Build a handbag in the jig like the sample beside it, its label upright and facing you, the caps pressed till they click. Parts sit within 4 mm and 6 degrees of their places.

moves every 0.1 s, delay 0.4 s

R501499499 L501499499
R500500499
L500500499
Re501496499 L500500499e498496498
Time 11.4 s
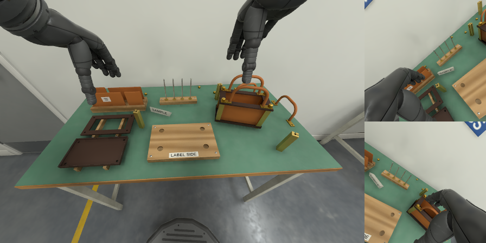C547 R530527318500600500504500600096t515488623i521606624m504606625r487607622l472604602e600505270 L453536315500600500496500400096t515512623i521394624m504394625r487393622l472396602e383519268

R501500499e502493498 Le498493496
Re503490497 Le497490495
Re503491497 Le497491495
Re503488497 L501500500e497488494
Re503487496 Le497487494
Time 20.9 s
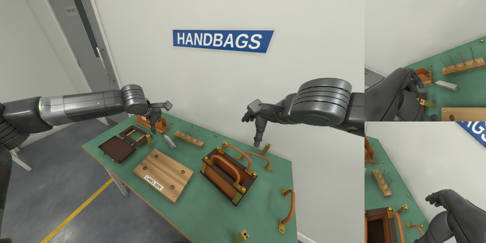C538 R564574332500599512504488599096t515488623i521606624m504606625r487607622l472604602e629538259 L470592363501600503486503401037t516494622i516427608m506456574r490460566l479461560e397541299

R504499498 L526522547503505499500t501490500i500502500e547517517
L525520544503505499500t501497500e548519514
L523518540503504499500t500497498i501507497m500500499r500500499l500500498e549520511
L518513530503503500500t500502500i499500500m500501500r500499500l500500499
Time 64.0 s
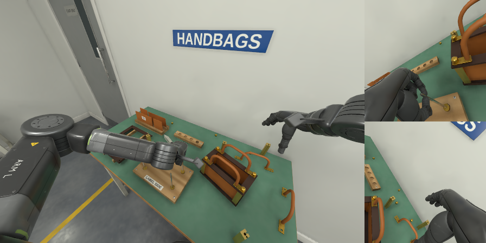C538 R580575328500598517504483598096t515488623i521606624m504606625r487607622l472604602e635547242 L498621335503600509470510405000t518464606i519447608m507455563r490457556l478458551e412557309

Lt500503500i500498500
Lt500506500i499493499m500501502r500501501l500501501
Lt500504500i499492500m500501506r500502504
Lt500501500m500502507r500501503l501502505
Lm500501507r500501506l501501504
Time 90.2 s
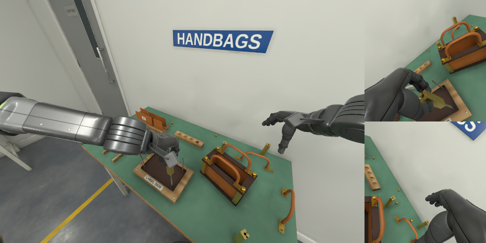C537 R580576328500598517504483598096t515488623i521606624m504606625r487607622l472604602e636547242 L487592315500600500446500416015t515469624i524439625m506438625r490458556l478458551e396528294

L498503500502496499500
L499505500501498499500
L499506500
L499507500t502487496m499507497r500499500e501501501
L499505499
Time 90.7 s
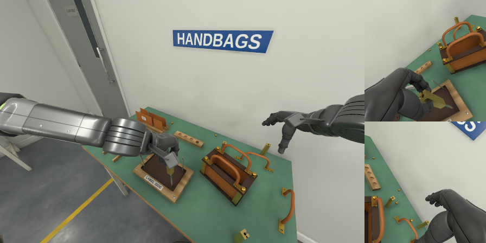C537 R580576328500598517504483598096t515488623i521606624m504606625r487607622l472604602e636547242 L487593315500600502449502414015t515469624i524439625m506438625r490458556l478458551e396529294

L499502499500500500500
hold
L499499500
hold
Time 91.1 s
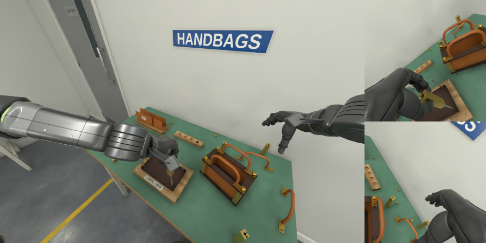C537 R580576328500598517504483598096t515488623i521606624m504606625r487607622l472604602e636547242 L487595315501600502449502414015t515469624i524439625m506438625r490458556l478458551e396530295

R499499500 L499501500
L499512500
L499525499
L499538499
L499545500500501499500
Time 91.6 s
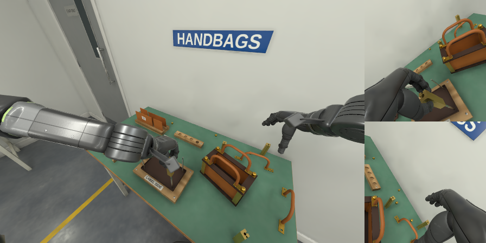C537 R580576328500598517504483598096t515488623i521606624m504606625r487607622l472604602e636547242 L487596315501600502449502414015t515469624i524438625m506438625r490457556l478458551e396529295

L499546500e504532511
L499542500500501499500e504528508
L499532499
L499523499t501491497i499505498m500504498
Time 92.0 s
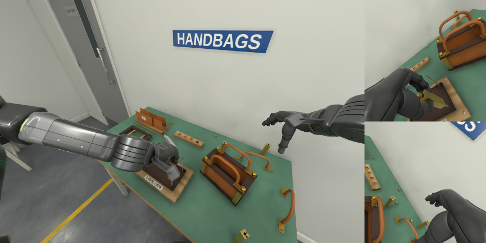C537 R580576328500598517504483598096t515488623i521606624m504606625r487607622l472604602e635547242 L487608315501600501449502414015t515469624i524438625m506438625r490457556l478458551e397538299

L499511500t500497499i500502499m500502499
L499503500500500500500t500501500i500499500m500499500
Lt500501500i500498500m500498500
Lt500501500i500498500m500498500
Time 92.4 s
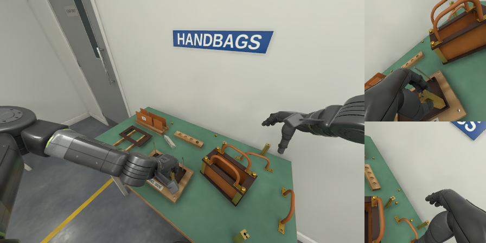C537 R580576328500599517504483598096t515488623i521606624m504606625r487607622l472604602e636547242 L487622315502600501448502415015t515469624i524439625m506438625r490457556l478458551e399548301

Lt500502500i500498500m500498500
Lt500505500i500494500m500495500r500501501l500501501
Lm500495500r500502504l500500503
Ll500501503
Lr500501507l501502505
